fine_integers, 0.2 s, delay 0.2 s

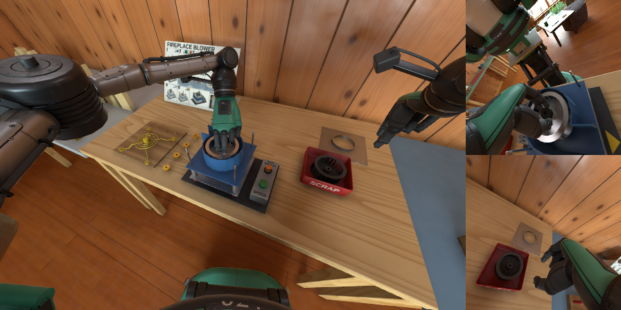R 441 -324 228, 0 0 -100, 82 -57 0, 20, tips 15 23 125, 15 71 126, 6 43 74, -10 40 66, -21 39 60. L 480 64 142, 1 -1 -100, 99 10 1, 20, tips 16 -28 124, 24 -64 126, 7 -62 125, -10 -42 56, -22 -42 51. Base. Head 4 41. Camera 142 5 481, 65 5 -75, 7 -100 -1
44113,-32433,22815,27812,14580,-13,1968,1477,2263,12459,1541,7114,12583,611,4347,7400,-979,4045,6635,-2147,3940,5965,47982,6383,14205,20956,23212,12,1989,1609,-2822,12409,2399,-6422,12578,683,-6200,12533,-1023,-4163,5629,-2188,-4180,5126,0,0,0,699,7166

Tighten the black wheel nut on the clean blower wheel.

44134,-32407,22817,27811,14579,-17,1952,1493,2188,12459,1532,7084,12578,609,4361,7466,-982,4056,6644,-2127,3941,5968,48106,6524,14117,16635,26501,58,3171,1597,-2177,12400,2401,-7160,12485,663,-7190,12451,-1022,-4058,6021,-2188,-4180,5324,10,-1,0,699,7160
